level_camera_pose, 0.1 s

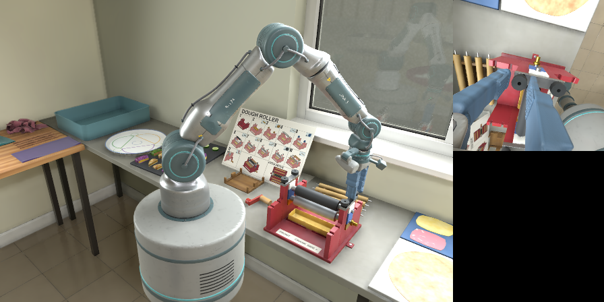R 421 647 1015, 0 100 0, -71 0 -70, 34. Base. Camera 838, 0 43 90, 100 0 0
R605662504500600500429500430034 B500500500

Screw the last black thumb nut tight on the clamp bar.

R607662504500600500456500410034
